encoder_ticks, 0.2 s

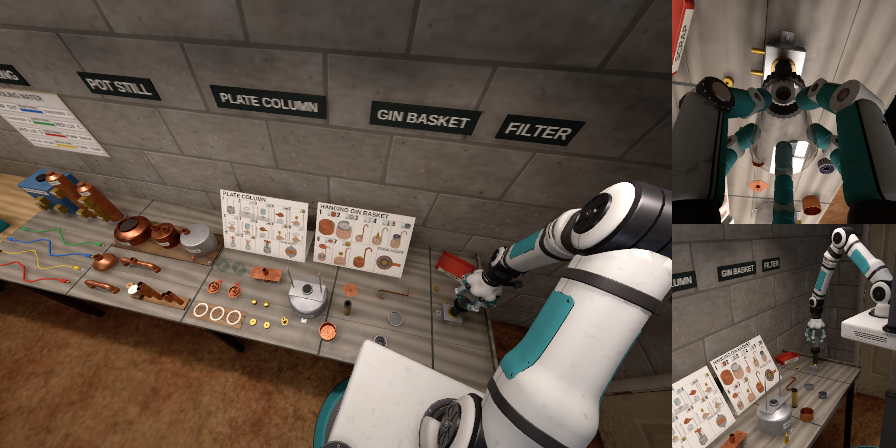R joints 10 42 115 -1 23 -156, 516 -82 964, 0 -1 -100, -84 55 0, 46, tips 0 -31 146, 29 -9 146, 18 25 147, -19 25 146, -30 -9 146. Torso joints 872. Base. Camera 12 217 1812, 56 25 -79, 41 -91 0
2163,2530,3353,2041,2307,270,46,0,-31,146,29,-9,146,18,25,147,-19,25,146,-30,-9,146,872,0,0,2048

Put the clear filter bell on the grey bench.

2184,2440,3402,2046,2349,313,31,0,-20,142,15,-5,140,7,10,139,-10,12,140,-14,-4,139,872,0,0,2048
